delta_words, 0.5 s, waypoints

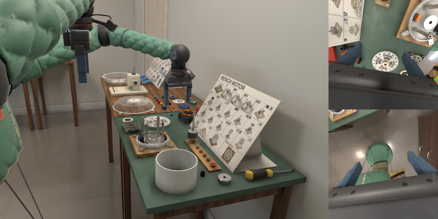R -224 171 733, 0 100 0, 22 0 -98, 110. L 69 379 1117, -1 100 0, -93 -1 -36, 96. Camera 540, 1 35 94, 100 -3 0

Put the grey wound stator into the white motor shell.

R near 1 tipaway 0 L right 50 down 15 away 105 ccw 3 close 1
